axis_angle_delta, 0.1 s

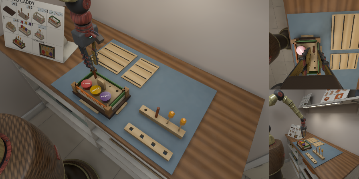R 478 248 160, 0 0 -100, 91 41 0, 24. Base. Camera 358 -326 695, 32 52 -79, 87 -49 3

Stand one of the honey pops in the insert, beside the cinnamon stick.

position: 0.6 -1.4 1.6; rotation: -0.39 0.92 0.00 0.5; gripper: 2.7
base: 0.0 0.0 0.0
